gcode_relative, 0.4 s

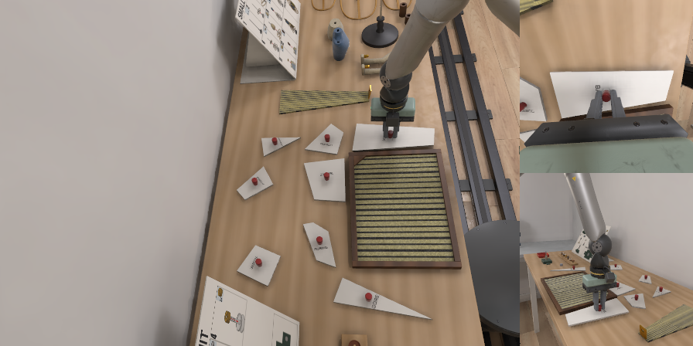R 431 -180 28, 0 -1 -100, -100 8 0, 14. Base. Camera 552 694 1062, 19 -58 -80, -98 -8 -17

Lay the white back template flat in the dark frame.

G91 G1 X-0.6 Y29.9 Z38.9 A0.3 B0.3 C16.5 S0.0
